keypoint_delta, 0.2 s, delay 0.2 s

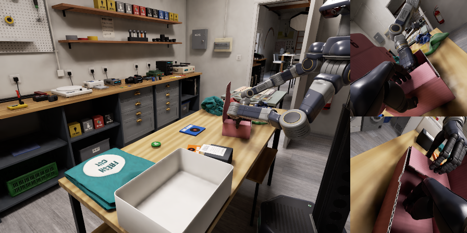R 444 519 1236, -1 100 0, -56 -1 -83, 0, tips 12 44 123, 20 49 124, 4 49 124, -12 51 121, -28 53 109. L 382 448 1132, 14 91 38, -32 41 -85, 47, tips 15 -18 124, 21 -79 125, 4 -81 125, -12 -81 122, -27 -82 109. Base. Camera 1336, 0 33 94, 100 1 0

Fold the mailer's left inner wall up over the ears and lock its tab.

R501511502503501507498501499t504515493i499491496m501496498r500500500l500500500 L506507522496495483478533436t500484498i500510499m500508498r500509500l500508500 B500500500
